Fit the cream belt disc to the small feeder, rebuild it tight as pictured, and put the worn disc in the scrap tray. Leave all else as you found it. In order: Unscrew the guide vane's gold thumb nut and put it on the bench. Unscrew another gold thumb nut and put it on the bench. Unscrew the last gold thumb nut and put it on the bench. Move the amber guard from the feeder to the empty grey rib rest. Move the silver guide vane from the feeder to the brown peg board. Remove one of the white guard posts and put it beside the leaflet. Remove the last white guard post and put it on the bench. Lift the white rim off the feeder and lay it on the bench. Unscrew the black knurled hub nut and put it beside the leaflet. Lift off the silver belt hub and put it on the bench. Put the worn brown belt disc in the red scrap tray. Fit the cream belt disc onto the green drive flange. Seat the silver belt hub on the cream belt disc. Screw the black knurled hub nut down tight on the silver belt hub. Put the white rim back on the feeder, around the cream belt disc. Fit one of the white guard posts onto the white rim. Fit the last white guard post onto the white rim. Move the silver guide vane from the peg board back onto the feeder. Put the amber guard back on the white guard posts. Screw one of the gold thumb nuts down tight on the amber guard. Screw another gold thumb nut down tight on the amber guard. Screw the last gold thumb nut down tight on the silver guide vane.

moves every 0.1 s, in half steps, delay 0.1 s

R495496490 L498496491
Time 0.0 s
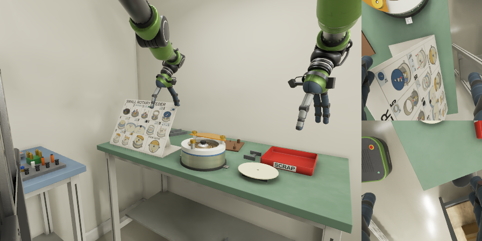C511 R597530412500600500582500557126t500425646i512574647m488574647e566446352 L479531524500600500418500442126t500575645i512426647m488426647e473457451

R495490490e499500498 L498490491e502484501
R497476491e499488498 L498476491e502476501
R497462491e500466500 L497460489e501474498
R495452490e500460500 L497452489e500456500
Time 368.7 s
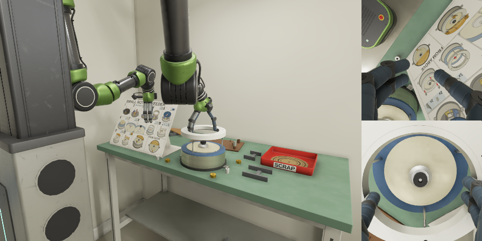C511 R524557499500600500408500462116t500431647i512564649m488564649e497503406 L458549527500600500504500600034t500526645i512475647m488475647e409512440

R501496498
R501498498
R501502498
R501506496
R501508496499498502500
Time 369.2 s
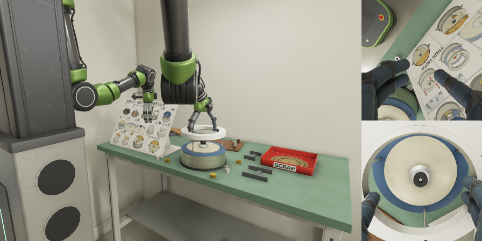C511 R524558499500600500408500462116t500431647i512564649m488564649e497503406 L458549527500600500504500600034t500526645i512475647m488475647e409512440

R501508496
R501508498
R499506498500500500500
hold
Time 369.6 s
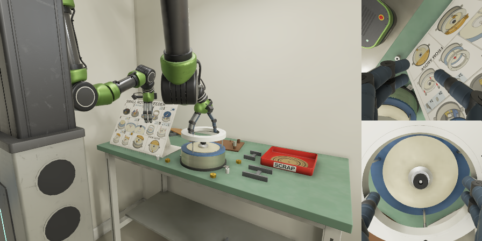C511 R525560499499600499408499461116t500431647i512564649m488564649e497503407 L458549527500600500504500600034t500526645i512475647m488475647e409512440

hold
hold
hold
hold
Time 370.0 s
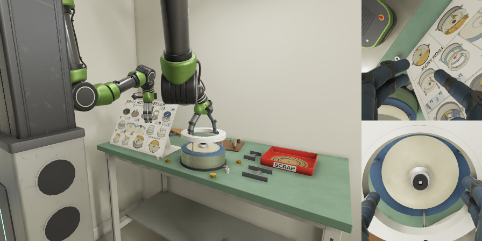C511 R524560499499600499408499461116t500431647i512564649m488564649e497503407 L458549527500600500504500600034t500526645i512475647m488475647e409512440

hold
hold
R501496496
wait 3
R499508496
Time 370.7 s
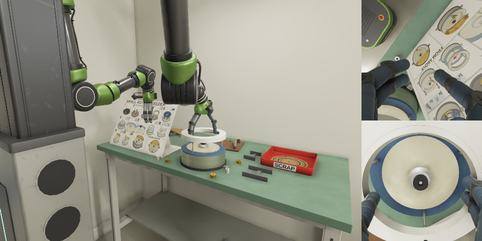C511 R525560499499600499408499461116t500431647i512564649m488564649e497503406 L458549527500600500504500600034t500526645i512475647m488475647e409512440

R499520496
R499530496
R499532496
R501532498
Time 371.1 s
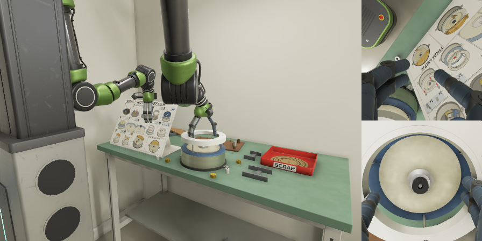C511 R524564499499600499408499461115t500431647i512564649m488564649e497503406 L458549527500600500504500600034t500526645i512475647m488475647e409512440

R501538496
R501536496
R501532496
R501526496
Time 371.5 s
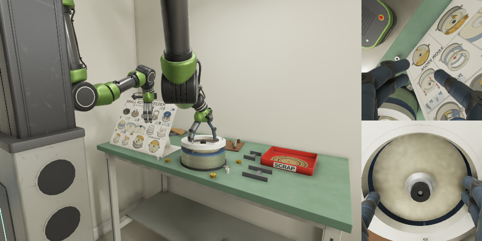C511 R524570499499600499408499461115t500431647i512564649m488564649e497502407 L458549527500600500504500600034t500526645i512475647m488475647e409512440

R501518496
R501510496
hold
hold
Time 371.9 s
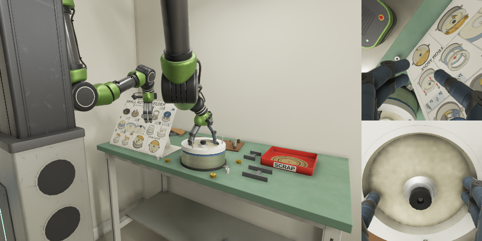C511 R525574499499600500408499461115t500431647i512564649m488564649e497502408 L458549527500600500504500600034t500526645i512475647m488475647e409512440

hold
Rt500494498i500502498m500503498
Rt500509499i500495498m500495498
R501496498i500494498
Rt500510499i500493498m500493498
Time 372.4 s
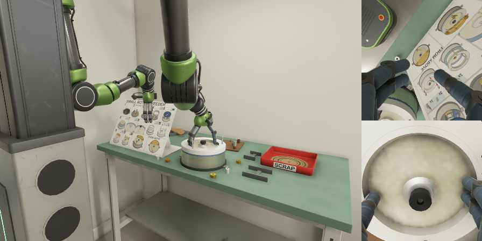C511 R525574498499600499408499461110t500435646i512561648m488561648e497502407 L458549527500600500504500600034t500526645i512475647m488475647e409512440

R499500498t500503499i500497499m500498499
R499500498i500501500m500501500
Rt500519501i500485501m500486501
Rt500502500i500499500m500498500
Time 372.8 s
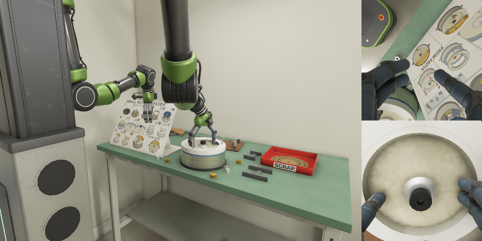C511 R525574499499600499408499461099t500441645i512557647m488558647e497502408 L458549527500600500504500600034t500526645i512475647m488475647e409512440

Rt500513500i500490500m500490500
Rt500493499i500506499m500505499
R501494498
R501476498
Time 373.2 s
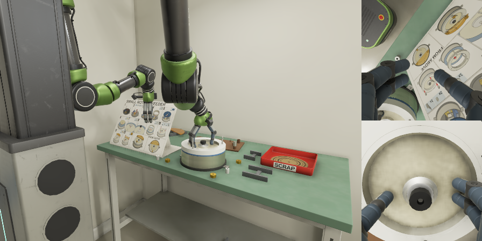C511 R525574499499600499408499461085t500449646i512551647m488551647e497502408 L458549527500600500504500600034t500526645i512475647m488475647e409512440

R499456498i500503500
R499440496
R502434494t500499500m500501500
R509436484500502500500
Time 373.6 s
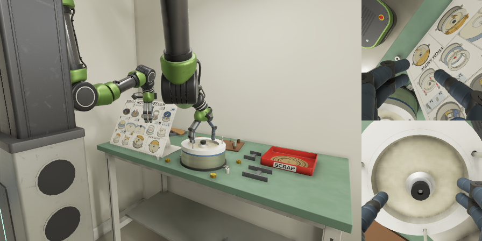C511 R524567499499600500408499461095t500444645i512556647m488555647e497503407 L458549527500600500504500600034t500526645i512475647m488475647e409512440

R522440467499506502500
R547458435499512504500
R568474406498518506500
R583492383498522506500
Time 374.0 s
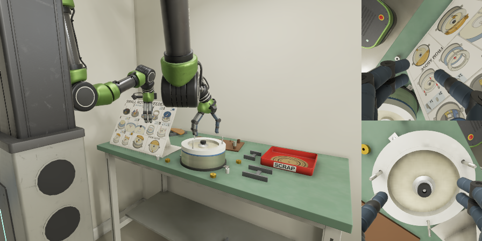C511 R529558492498600499406498465095t500443645i512556647m488556647e498504403 L458549527500600500504500600034t500526645i512475647m488475647e409512440

R587500376498522506500
R580522386498522506500
R566546405496518505500
R545570434497512503500
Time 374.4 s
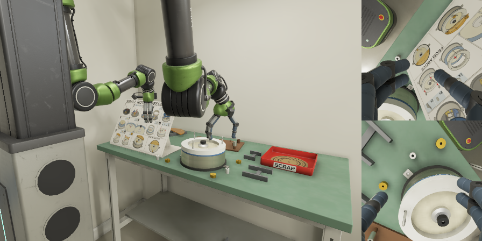C511 R543559473494600499403494477095t500443645i512556647m488556647e500509390 L458549526500600500504500600034t500526645i512475647m488475647e409512440

R527584460
R512590481
R503590490
R499584496
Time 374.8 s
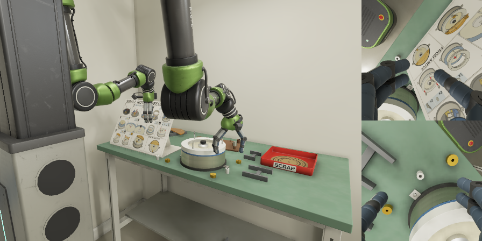C511 R548573467493600498402493481095t500443645i512556647m488556647e500510385 L458549527500600500504500600034t500526645i512475647m488475647e409512440

R499574498
R499550498
hold
hold
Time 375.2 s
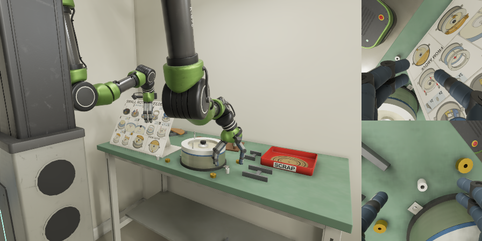C511 R548585466493600498402493481095t500443645i512556647m488556647e500509387 L458549527500600500504500600034t500526645i512475647m488475647e409512440

hold
hold
Rt500509500i500492500m500492500
Rt500512500i500488500m500488500
R500500500t500512500i500488500m500488500
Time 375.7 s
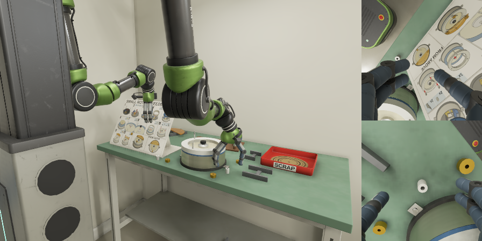C511 R548585466493600498402493481087t500448646i512552647m488552647e500509387 L458549527500600500504500600034t500526645i512475647m488475647e409512440

Rt500512500i500488500m500488500
Rt500512500i500488500m500488500
Rt500512500i500488500m500488500
R499498498t500512500i500488500m500488500
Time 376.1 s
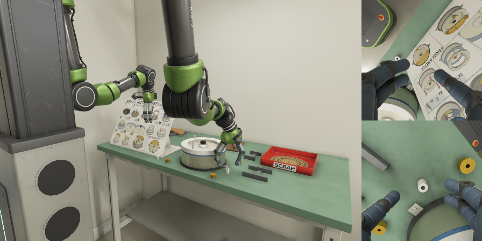C511 R548585467493600498402493481057t500463646i512537647m488537647e501509387 L458549527500600500504500600034t500526645i512475647m488475647e409512440

Rt500512500i500488500m500488500
Rt500504499i500497499m500497499
Rt500519494i500485496m500485496
Rt500502500i500497500m500497500
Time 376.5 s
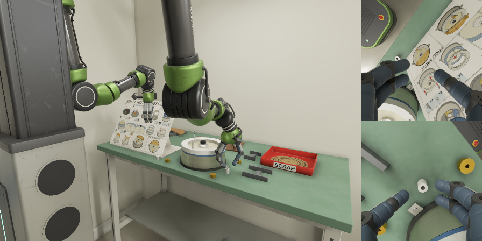C511 R548585466493600498402493481035t500474645i512526646m488526646e501509387 L458549527500600500504500600034t500526645i512475647m488475647e409512440

Rt500516495i500487497m500487497
Rt500495503i500501502m500502502
Rt500508498i500494499m500494499
Rt500492503i500505502m500505502
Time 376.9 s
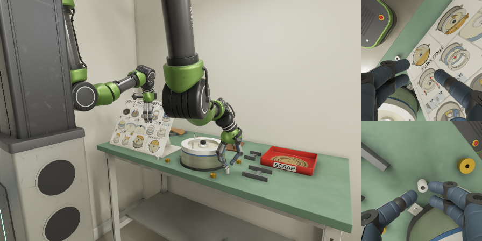C511 R548585466493600498402493481017t500484643i512518645m488518645e501509387 L458549527500600500504500600034t500526645i512475647m488475647e409512440

hold
R501500498
hold
hold
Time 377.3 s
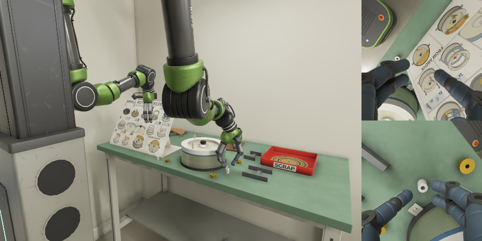C511 R548585466493600498402493481026t500478645i512521646m488521646e501509387 L458549527500600500504500600034t500526645i512475647m488475647e409512440

R499500498
hold
R499502498
hold
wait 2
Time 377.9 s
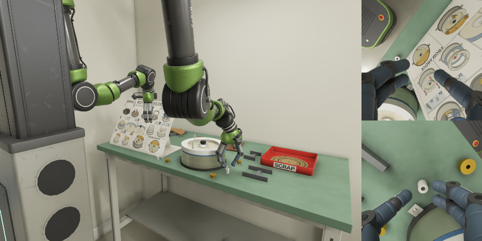C511 R548586466493600498402493481026t500478645i512521647m488521647e501509387 L458549527500600500504500600034t500526645i512475647m488475647e409512440

hold
R498500499
hold
hold
R499500498
hold
R499502498
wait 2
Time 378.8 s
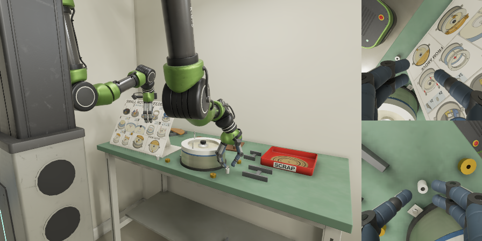C511 R548586466493600498402493481026t500478645i512521647m488521647e501509387 L458549527500600500504500600034t500526645i512475647m488475647e409512440

R501504498
R498512499502502501500
R498522499
R496530499
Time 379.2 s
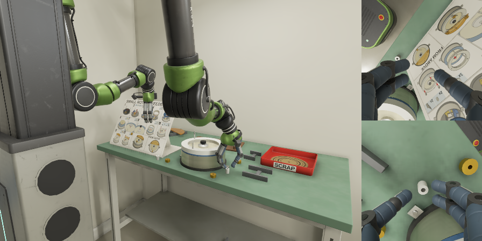C511 R548588467493600499402493481026t500478645i512521647m488521647e501509387 L458549527500600500504500600034t500526645i512475647m488475647e409512440

R498530499
hold
hold
R499500498
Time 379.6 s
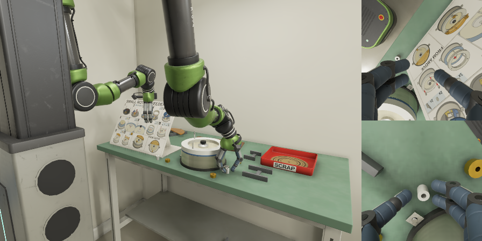C511 R548592467493600499402493482026t500478645i512521647m488521647e501509389 L458549527500600500504500600034t500526645i512475647m488475647e409512440

hold
hold
Rt500505500i500495500m500495500
hold
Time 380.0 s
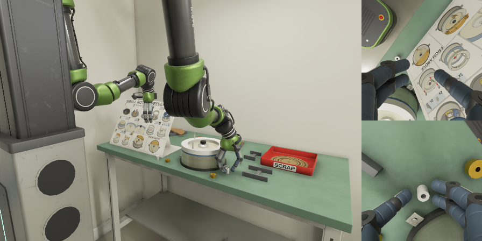C511 R548592467493600499402493482026t500478645i512521647m488521647e501509389 L458549527500600500504500600034t500526645i512475647m488475647e409512440

Rt500505500i500495500m500495500
Rt500505500i500495500m500495500
Rt500505500i500495500m500495500
Rt500505500i500495500m500495500
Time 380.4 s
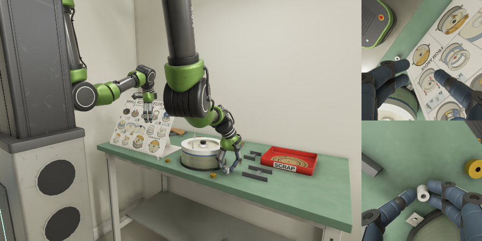C511 R548592467493600499402493482013t500485645i512515647m488515647e501509389 L458549527500600500504500600034t500526645i512475647m488475647e409512440

Rt500505500i500495500m500495500
Rt500501500i500495500m500495500
Rt500503499i500498499m500498499
Rt500506497i500496498m500496498
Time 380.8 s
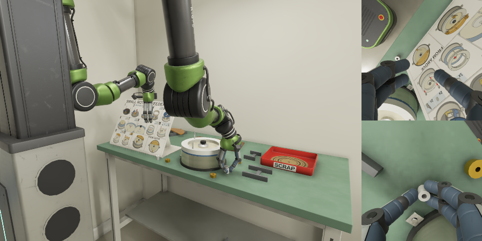C511 R548592467493600499402493482007t500487646i512511647m488512647e501509389 L458549527500600500504500600034t500526645i512475647m488475647e409512440

Rt500511495i500494497m500494497
Rm500493497
R499486498i500493497m500492497
R499464498
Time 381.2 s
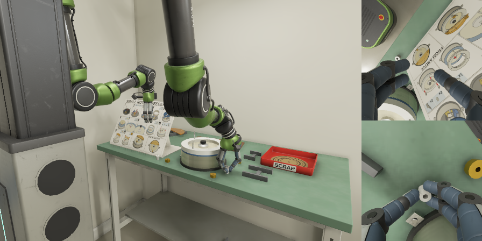C511 R548592467493600499402493482004t500490644i512511646m488511646e501509389 L458549527500600500504500600034t500526645i512475647m488475647e409512440

R500434500
R500410500
R500394508
R499384523500498500500
